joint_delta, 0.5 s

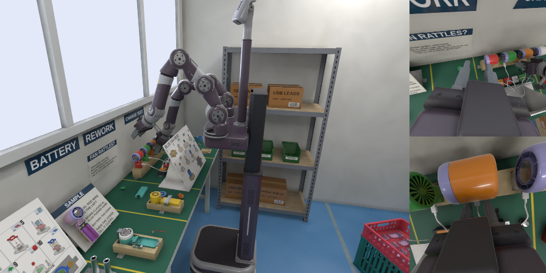R joints -16 42 49 73 37 -11 -22, 514 -88 86, 43 0 -90, 0 -100 0, 28. L joints 17 24 7 130 -54 -33 21, 495 220 316, 67 -25 -70, -35 -94 0, 36. Torso joints 835. Base. Camera -110 1337 744, 19 -92 -33, -98 -20 2

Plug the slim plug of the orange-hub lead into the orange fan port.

R516451452585517555464500 L500501500499500500500500 B500500500
